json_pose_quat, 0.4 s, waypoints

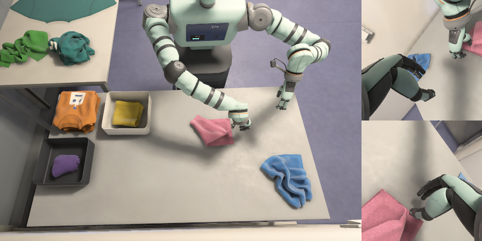R 514 137 820, 0 -31 -95, 0 95 -31, 30, tips 12 18 104, 18 61 105, 4 61 105. L 464 289 971, -9 1 -100, -99 13 9, 39, tips 12 -14 104, 18 -66 105, 3 -65 105. Base. Camera 926 -114 1797, -42 -2 -91, 2 100 -3
{"right": {"position": [0.514, 0.137, 0.820], "rotation": [0.001, -0.001, 0.988, -0.155], "gripper": 0.030, "thumb": [0.012, 0.018, 0.104], "index": [0.018, 0.061, 0.105], "middle": [0.004, 0.061, 0.105]}, "left": {"position": [0.464, 0.289, 0.971], "rotation": [0.032, 0.659, -0.751, -0.033], "gripper": 0.039, "thumb": [0.012, -0.014, 0.104], "index": [0.018, -0.066, 0.105], "middle": [0.003, -0.065, 0.105]}, "base": [0.000, 0.000, 0.000]}

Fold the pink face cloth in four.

{"right": {"position": [0.506, 0.129, 0.856], "rotation": [-0.001, 0.013, 0.996, -0.091], "gripper": 0.035, "thumb": [0.012, 0.016, 0.104], "index": [0.018, 0.063, 0.105], "middle": [0.004, 0.063, 0.105]}, "left": {"position": [0.464, 0.288, 0.971], "rotation": [0.031, 0.658, -0.752, -0.030], "index": [0.018, -0.065, 0.105]}}
